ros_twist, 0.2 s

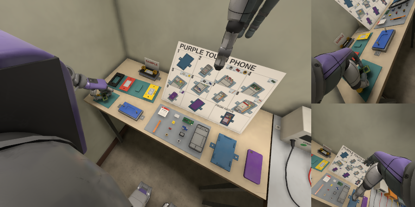R 354 32 458, 0 0 -100, 100 0 0, 96, tips 15 -12 123, 21 106 124, 4 106 125, -13 107 122. L 323 482 29, 1 0 -100, -84 54 0, 11, tips 18 -28 107, 18 -64 109, 6 -44 65, -10 -41 58. Base. Head 30 56. Camera 91 35 600, 48 28 -83, 50 -87 0

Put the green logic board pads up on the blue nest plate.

right_twist: {linear: {x: 0.000, y: 0.000, z: 0.000}, angular: {x: 0.00, y: 0.00, z: 0.00}}
right_gripper: {position: 0.096}
right_thumb: {thumb_x: 0.000, thumb_y: 0.000, thumb_z: 0.000}
right_index: {index_x: 0.000, index_y: 0.000, index_z: 0.000}
right_middle: {middle_x: 0.000, middle_y: 0.000, middle_z: 0.000}
right_ring: {ring_x: 0.000, ring_y: 0.000, ring_z: 0.000}
left_twist: {linear: {x: 0.000, y: 0.000, z: 0.003}, angular: {x: -0.01, y: -0.01, z: -0.02}}
left_gripper: {position: 0.000}
left_thumb: {thumb_x: 0.000, thumb_y: 0.000, thumb_z: 0.000}
left_index: {index_x: 0.000, index_y: 0.000, index_z: 0.000}
left_middle: {middle_x: 0.000, middle_y: 0.000, middle_z: 0.000}
left_ring: {ring_x: 0.000, ring_y: 0.000, ring_z: 0.000}
cmd_vel: {linear: {x: 0.000, y: 0.000}, angular: {z: 0.00}}
head: {pan: 0.00, tilt: 0.00}
